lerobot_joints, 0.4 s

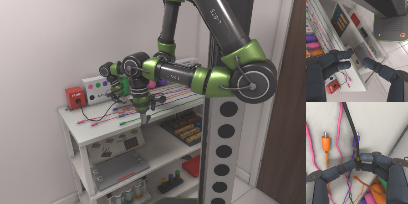R joints 15 2 83 -5 -109 23, 430 -371 49, 14 -38 -92, 81 -49 32, 6, tips 0 -10 127, 12 13 131, -12 13 131. L joints -21 -42 140 0 -100 -79, 171 92 208, -14 -62 -77, 11 76 -64, 21, tips 0 20 130, 12 -18 131, -12 -18 131. Torso joints 816. Base. Camera 70 847 591, 11 -91 -40, -99 -10 -4
{"right_j1.pos": 15.0, "right_j2.pos": 2.2, "right_j3.pos": 82.8, "right_j4.pos": -5.1, "right_j5.pos": -109.1, "right_j6.pos": 22.8, "right_grip.pos": 5, "right_thumb_x.pos": 0.0, "right_thumb_y.pos": -10.1, "right_thumb_z.pos": 127.0, "right_index_x.pos": 11.5, "right_index_y.pos": 12.8, "right_index_z.pos": 130.5, "right_middle_x.pos": -11.5, "right_middle_y.pos": 12.9, "right_middle_z.pos": 131.1, "left_j1.pos": -21.1, "left_j2.pos": -42.1, "left_j3.pos": 140.2, "left_j4.pos": 0.1, "left_j5.pos": -100.1, "left_j6.pos": -78.6, "left_grip.pos": 17, "left_thumb_x.pos": 0.0, "left_thumb_y.pos": 19.9, "left_thumb_z.pos": 129.7, "left_index_x.pos": 11.5, "left_index_y.pos": -18.3, "left_index_z.pos": 130.7, "left_middle_x.pos": -11.5, "left_middle_y.pos": -18.3, "left_middle_z.pos": 130.7, "t1.pos": 816.1, "forward.pos": 0.0, "left.pos": 0.0, "turn_left.pos": 0.0}

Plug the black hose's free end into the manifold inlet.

{"right_j1.pos": 14.8, "right_j2.pos": 6.7, "right_j3.pos": 78.2, "right_j4.pos": -13.5, "right_j5.pos": -107.7, "right_j6.pos": 1.7, "right_grip.pos": 0, "right_thumb_x.pos": 0.0, "right_thumb_y.pos": -1.6, "right_thumb_z.pos": 122.8, "right_index_x.pos": 11.5, "right_index_y.pos": 4.6, "right_index_z.pos": 126.1, "right_middle_x.pos": -11.5, "right_middle_y.pos": 3.8, "right_middle_z.pos": 125.9, "left_j1.pos": -21.1, "left_j2.pos": -42.1, "left_j3.pos": 140.2, "left_j4.pos": 0.1, "left_j5.pos": -100.1, "left_j6.pos": -78.6, "left_grip.pos": 17, "left_thumb_x.pos": 0.0, "left_thumb_y.pos": 20.2, "left_thumb_z.pos": 129.8, "left_index_x.pos": 11.5, "left_index_y.pos": -18.2, "left_index_z.pos": 130.8, "left_middle_x.pos": -11.5, "left_middle_y.pos": -18.2, "left_middle_z.pos": 130.8, "t1.pos": 816.1, "forward.pos": 0.0, "left.pos": 0.0, "turn_left.pos": 0.0}
